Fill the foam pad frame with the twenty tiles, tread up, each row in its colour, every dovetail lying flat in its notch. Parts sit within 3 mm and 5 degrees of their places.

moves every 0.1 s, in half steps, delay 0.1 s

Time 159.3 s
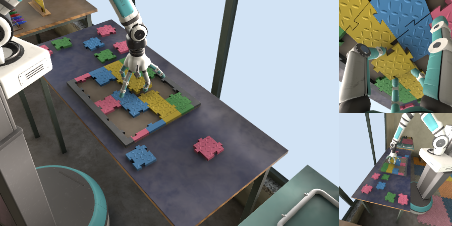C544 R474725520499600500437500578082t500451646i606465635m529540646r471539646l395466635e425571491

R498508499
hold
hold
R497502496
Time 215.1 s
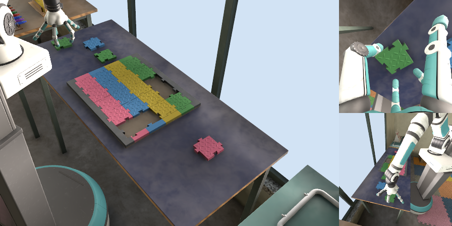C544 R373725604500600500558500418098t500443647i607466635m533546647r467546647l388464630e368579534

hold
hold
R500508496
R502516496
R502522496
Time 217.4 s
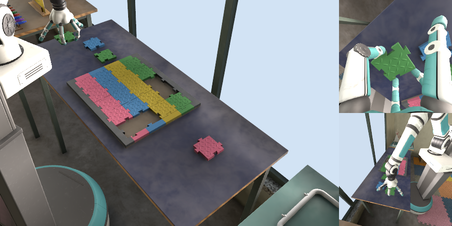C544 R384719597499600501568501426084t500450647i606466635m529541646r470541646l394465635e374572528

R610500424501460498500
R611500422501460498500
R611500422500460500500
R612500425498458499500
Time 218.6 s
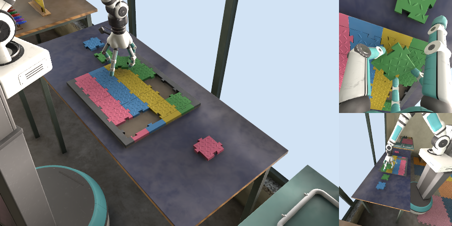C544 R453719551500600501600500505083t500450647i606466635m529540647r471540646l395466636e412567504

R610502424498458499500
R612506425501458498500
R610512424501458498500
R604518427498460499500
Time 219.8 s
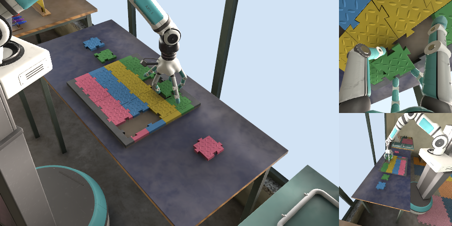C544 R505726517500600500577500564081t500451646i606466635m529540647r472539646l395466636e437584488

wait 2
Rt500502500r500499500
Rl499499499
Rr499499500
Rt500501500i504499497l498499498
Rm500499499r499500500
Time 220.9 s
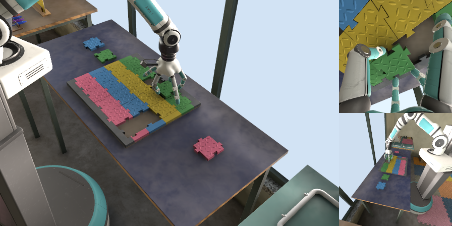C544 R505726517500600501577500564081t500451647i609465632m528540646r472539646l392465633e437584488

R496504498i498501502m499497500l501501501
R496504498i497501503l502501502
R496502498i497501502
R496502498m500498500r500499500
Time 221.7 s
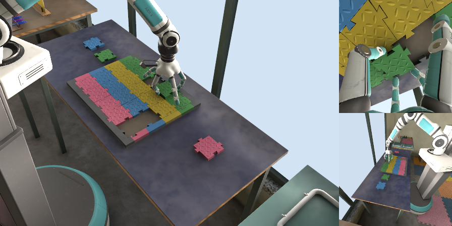C544 R504727518500600501577499564081t500451647i608465634m529539646r472539646l393465634e437585488

Ri502500498
Rl498499499
hold
Rt500501500i504499497m500499500
Rt500501500i501499499m500499500l501500501
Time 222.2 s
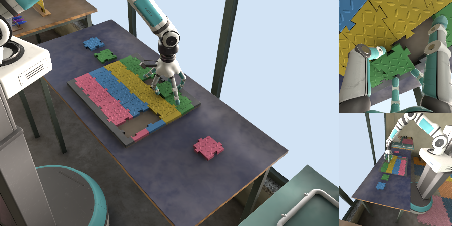C544 R504727518500600501577499564081t500451647i607466635m529539646r471539646l390464632e437585488

Rt500499500i499500500m500501500
Rr499501500l501500500
Rt500499500i498501502m501501500
Rt500498500i501500500m501501500r499502500
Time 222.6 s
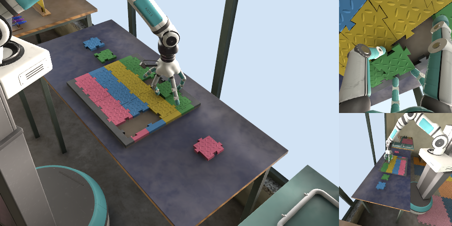C544 R504727518500600501577499564082t500450647i606466635m529540647r471539646l391464632e437585488

R497498496t500496500m503503500r498503500l501500500
R497492496t500492500i502499498m504505500r496505500
R498486499t500498500i503499497m501501500r499501500l498500498
R495476502502502501500t500498500i505498496m502502500r498503500l495499496
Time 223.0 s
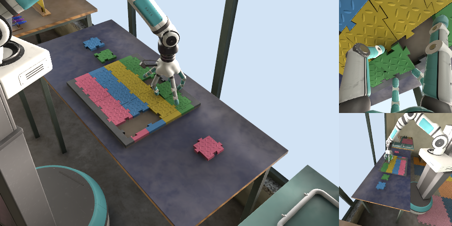C544 R504727517500600501577499564090t500446647i607465635m531543647r469542646l397466637e437584488

R487470507502506501500t500498500i504499497m502502500r498503500
R467470523500518500500t500498500i504499497
R447476542500532500500i503499497l495498496
R425486561500546500500
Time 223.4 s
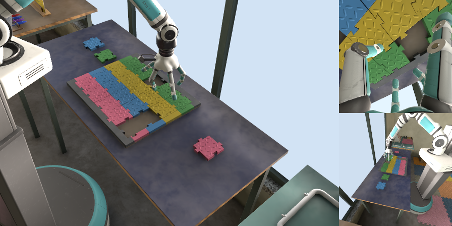C544 R501721520500600502581499559096t500443647i610464632m533545647r467545646l395466636e433579488

R409494573502554501500
R401498580502558501500l496499496
R401498580501562503500l496499496
R401498580501562503500
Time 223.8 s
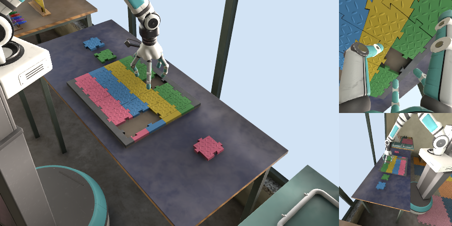C544 R483719535501600502597499524097t500443647i612464630m533546647r467546646l391464633e424573496

R401500580502562501500
R401500580502562501500
R401500580501562503500
R402506578501562503500
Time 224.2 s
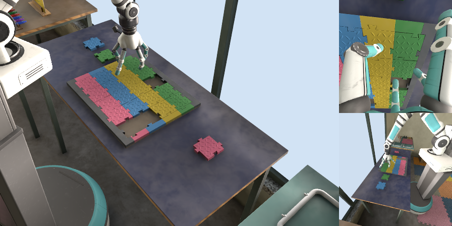C544 R462719553501600501598499478097t500443647i612464629m533546647r467546646l392465633e414570506

R402512578501562503500
R408514575501560503500
R417516568500554500500
R437516552500542500500
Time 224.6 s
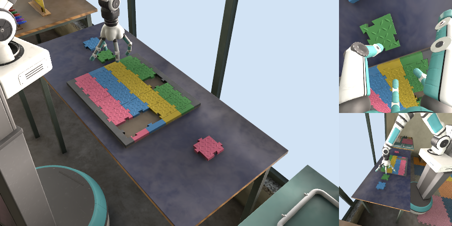C544 R442721571500600500578500438097t500443647i612464629m533546647r467546646l392465633e404571516

R456516535502528501500
R477512517502516501500
R491508504502508501500
R499508497
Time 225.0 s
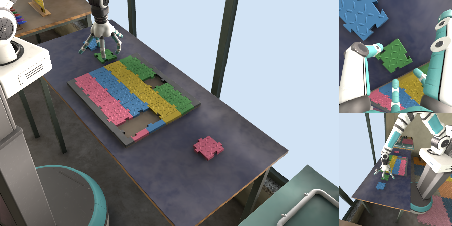C544 R431724580501600500562499422097t500443647i612464629m533546647r467546646l392465633e399574522

R502506496
R502504496
hold
hold
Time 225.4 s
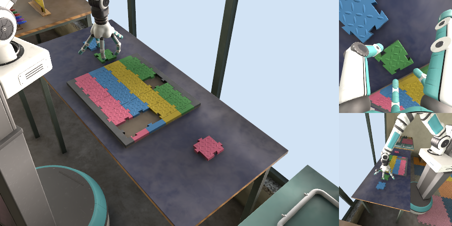C544 R431725580500600500561500421097t500443647i612464629m533546647r467546646l392465633e399575523

hold
hold
hold
R501498498
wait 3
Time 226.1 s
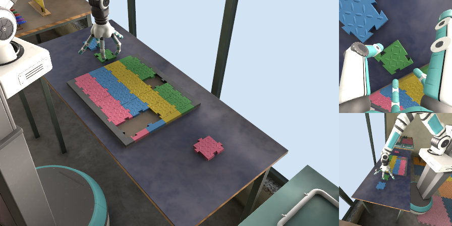C544 R431725580500600500561500421097t500443647i612464629m533546647r467546646l392465633e399575523

R500508496
R500516496
R502522496
R502524496t500502500m499499500r501499500l495499496
R500522496t500505500m497496500r503496500
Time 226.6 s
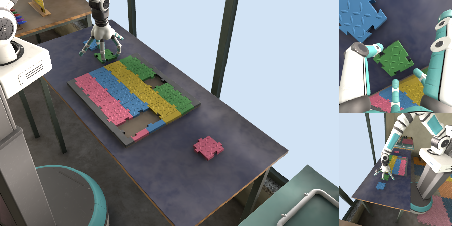C544 R431728580500600500561500421097t500443647i612464629m533546647r467546646l392465633e400577524

R501514498
Rt500505500m497496500r503496500
Rt500504500m497496500r503496500l498499498
Rt500503499i499500501m499498500r501498500l499499499
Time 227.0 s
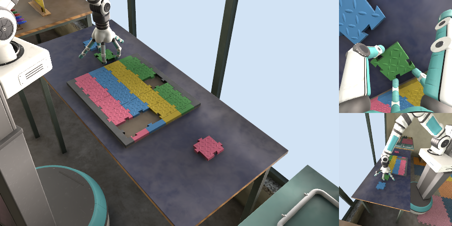C544 R432731580500600500561500421088t500448647i612464629m531542647r469542647l389464631e401579525

Ri496501503l501500501
Ri496501504l502501502
Ri496501504l503501502
R499490497t500502500i496501503m499498500r501499500
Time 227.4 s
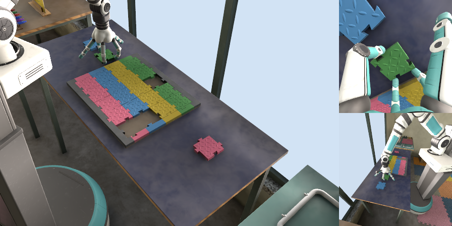C544 R432731580500600500561500421086t500449646i610464632m530541647r470541647l389464631e401579525

R500478496i499500501l501500501
R503462495500498500500m498498500l503501502
R508454490500494500500t500502500i499501501r501498500
R523456479500482500500i501500499
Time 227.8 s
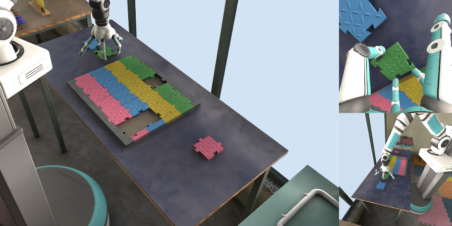C544 R432725580500600500562500422085t500450646i608464633m530541647r470541647l393465634e400576523

R543464464500466500500
R568476446500450500500t500503500i500500499r501499500
R586490431500438500500i498501501
R594498424500430500500
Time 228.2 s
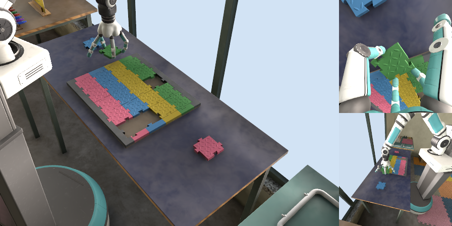C544 R440719573500600500578500438084t500450647i608465633m529541647r470541647l395466635e402570516

R597500423500426500500
R598500422500426500500
R596502421500426500500
R595506422498424499500i499500501m499497499r502498499
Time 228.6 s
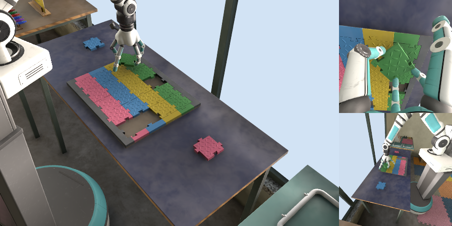C544 R464719555499600501600501493084t500451647i606466635m529541647r470541647l395466635e413571507

R595510422499426497500
R591516427501430498500
R582518433500436500500
R563520448498450499500
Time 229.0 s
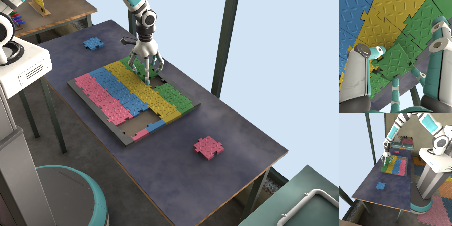C544 R484721539500600501590500544082t500451647i605466635m529540646r472540646l395466635e424575499

R543518464498464499500
R522512480501480498500
R508508490501492498500
R499508497
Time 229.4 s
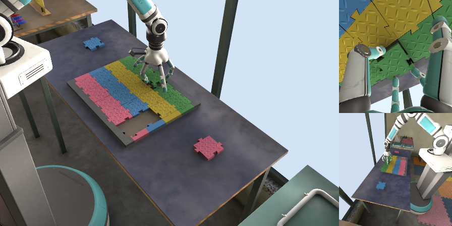C544 R492725532500600500578500563082t500451647i605466635m529540646r472540646l394466635e430580496

R496508498
hold
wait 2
R499502497
Rt500503499m499498500r500499500
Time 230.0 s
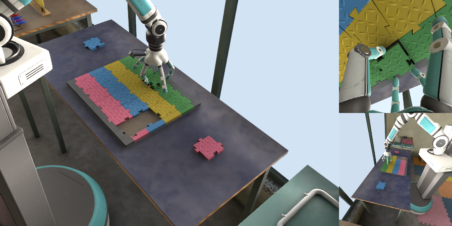C544 R492726532500600500577500563082t500451647i605466635m529540646r472540646l394466635e431581496

hold
hold
hold
hold
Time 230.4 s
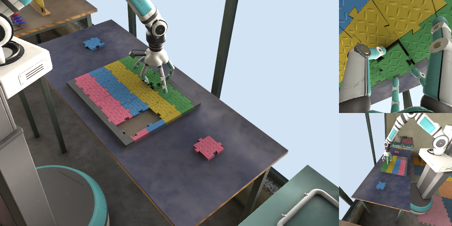C544 R492726532500600500577500563082t500452646i605466635m529540646r472540646l394466635e431581496

R496500498
R496500500
hold
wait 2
R496500498502498501500
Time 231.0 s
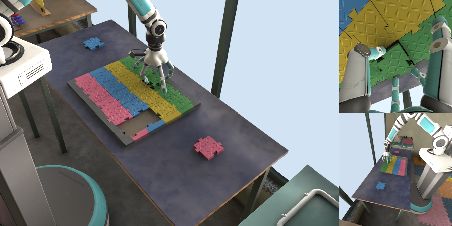C544 R492726533500600500577500563081t500452646i605466635m529540646r471539646l394466635e431581496

R494500499504498500500
R494502499
hold
R496504498
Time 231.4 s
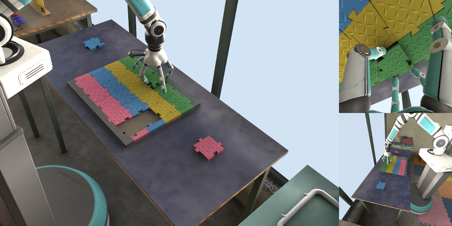C544 R491726533500600502577499564081t500452646i605466635m529540646r471539646l394466635e431581496

R496506498
hold
R499504497
R499502497
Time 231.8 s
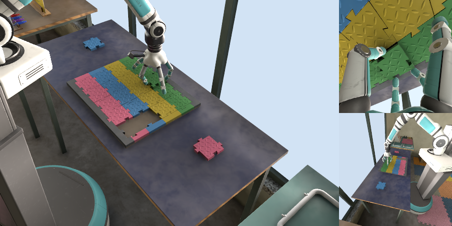C544 R491727533500600502577499564081t500452646i605466635m529540646r471539646l394466635e431581496

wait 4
R499498497
R499496497500498500500
R500496496501498498500
hold
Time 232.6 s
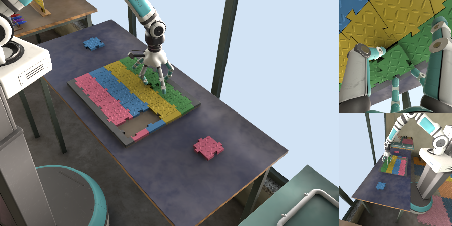C544 R491727533500600501577499564081t500452646i605466635m529540646r471539646l394466635e431581496

R500502496
R501504498
hold
hold
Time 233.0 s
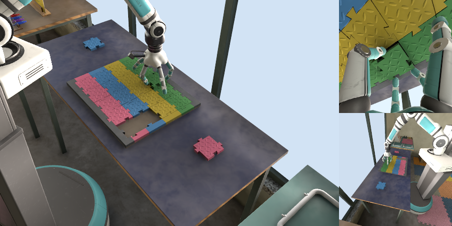C544 R492727533501600502576498565081t500452646i605466635m529539646r471539646l394466635e431581496

hold
R497502496
hold
Rt500501500m498498499
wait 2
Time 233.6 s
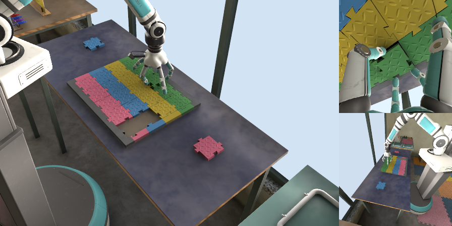C544 R492727533501600502576498565081t500452646i605466635m529539646r471539646l394466635e431581496

R498498499
R496496498
hold
R497498496503500499500
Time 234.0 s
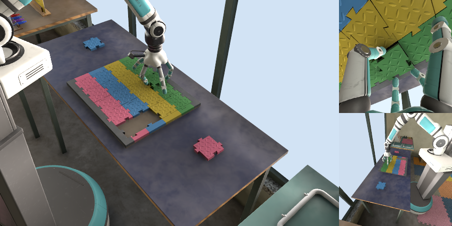C544 R491727533501600502576498565081t500452646i605466635m528539646r471539646l394466635e431581496

R496500498
R496502498
R499504497
hold
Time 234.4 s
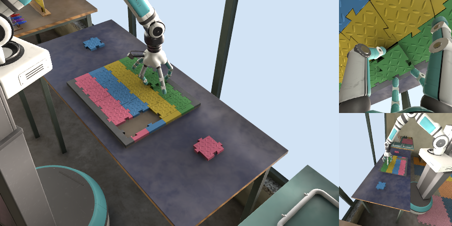C544 R491727533501600503576497565081t500452646i605466635m528539646r471539646l394466635e431581496

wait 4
Rt500502500m500498500
hold
hold
R498500499499500502500
R498500499500498504500
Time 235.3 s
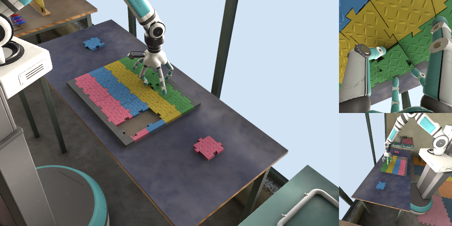C544 R491727533501600502576497564081t500452646i605466635m529539646r472539646l394466635e431581496

R498502499
hold
hold
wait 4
R499500497500502500500t500501500m500499500
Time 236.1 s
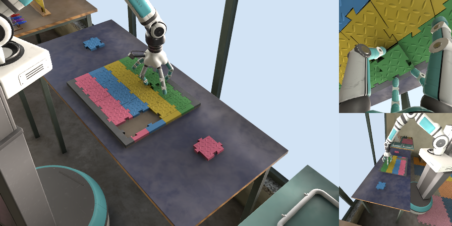C544 R491727533499600502576499565081t500452646i605466635m529539646r472539646l394466635e431582496

Rt500499500m499500500
Rm500501500r500501500
Rt500499500m501501500r499501500
Rt500499500r499502500
Rt500498500m502501500r498502500
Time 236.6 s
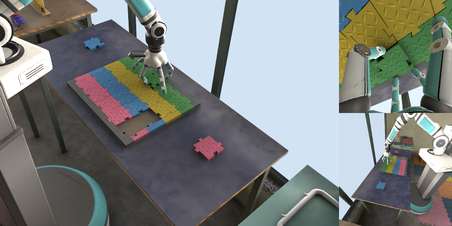C544 R491727533500600502577499564082t500450647i605466635m529540646r471540646l394466635e431582496

R498494499t500495500m503504500r497504500
R496486498t500498500i502499498m501501500r499501500l498499498
R493476501t500496500i503499497m503504500r497503500l497499498
R487470507t500494500i505498496m504506501r496505501l495498496
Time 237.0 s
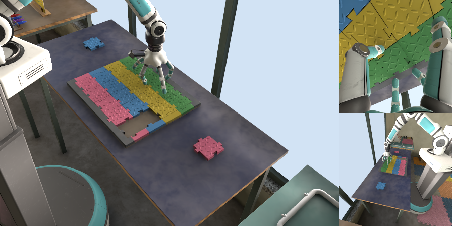C544 R491726533500600502577499564089t500447647i605466635m531543646r469542646l394466635e431581496

R470470525t500492500i505499496m505508501r495508501
R451476544i504499497m504505500l496499497
R430486562i503499498
R416494575
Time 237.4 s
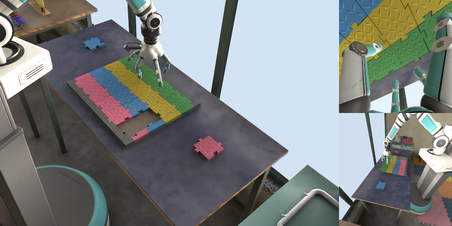C544 R485720539500600502577499564105t500440647i611464631m535549647r465549647l389464631e425576498

R407498581t500499500
R406498583500500500500
R406498583
R406498583
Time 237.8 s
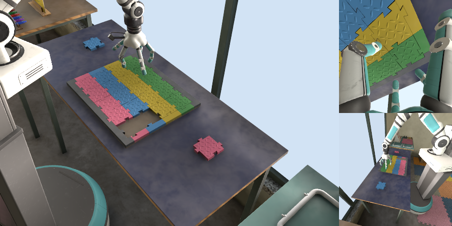C544 R469719554500600502577499564107t500439647i613463629m536550646r464550647l387464629e416572507

R408500584
R409500582499502502500
R407500581
R407500581
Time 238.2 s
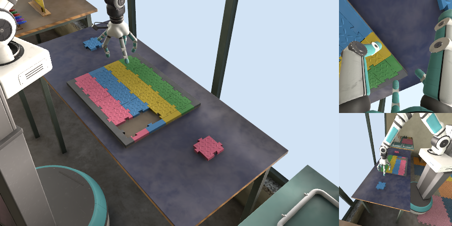C544 R447719575500600501577500564107t500438647i613463629m536550646r464550647l387464629e405573516

R408504584
R409510582
R414514578500500500500
R423516569
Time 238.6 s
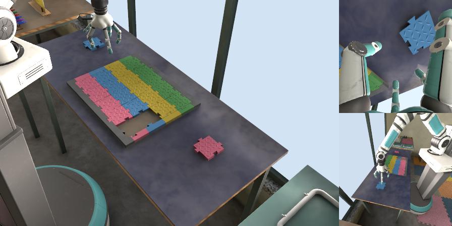C544 R427720593500600500577500564107t500438647i613463629m536550646r464550647l387464629e395576526

R440516551
R458516534
R479512518
R493508505
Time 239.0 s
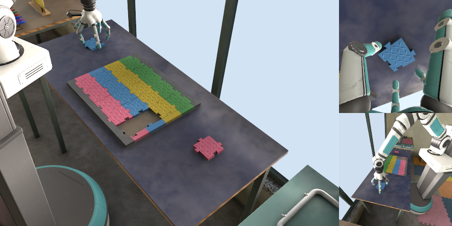C544 R413724606500600500577500563107t500438647i613463629m536550646r464550647l387464629e388582533

R498506499
R499506497
hold
hold
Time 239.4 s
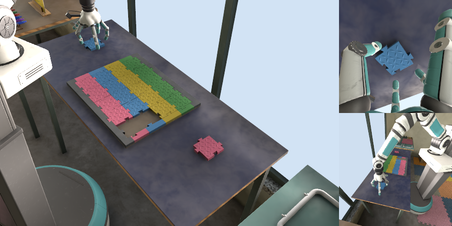C544 R412725607500600500577500564107t500438647i613463629m536550646r464550647l387464629e388583534

hold
R501508494
R501516494
R503522495
R501524498t500502500m499498500r500499500
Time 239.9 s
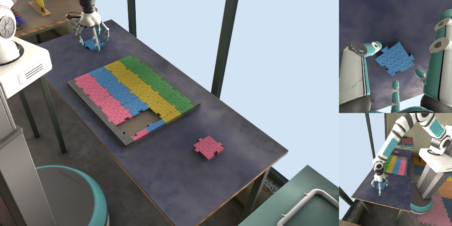C544 R412727606500600500577500564107t500438647i613463629m536550646r464550647l387464629e388584535

R499520497t500505500m497496500r502496500
R499514497
Rt500505500m497496500r503496500
Rt500504500m497496500r503496500
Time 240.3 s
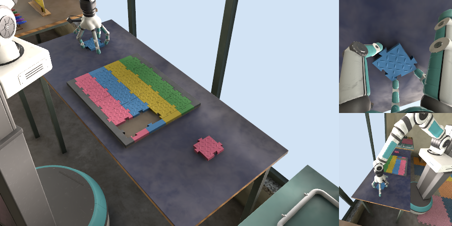C544 R413731607500600500577500564101t500442647i613463629m534547646r465548647l387464629e389587536

Rt500502500m499499500r501499500
Ri498501501m499499500l502500501
Rt500503500i497501502m498498500r501499500l503501502
Ri496501503l503501502
R500490496i497501503m499498500l504501504
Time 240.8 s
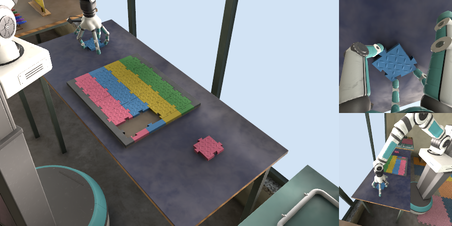C544 R413732607500600500577500564097t500444647i610464631m533546646r467546647l390464631e389587536

R500476496m499497500r501498500l503501502
R501462494500502500500i497501503l503501503
R504454489500504500500l501500500
R516454470500510500500
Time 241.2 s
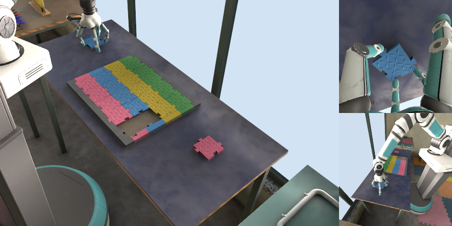C544 R413727606500600500578500563095t500445647i608465634m533545646r467545647l394466635e388584535

R530462446500518500500
R545478418500526500500
R555492400500534500500
R561498390500538500500
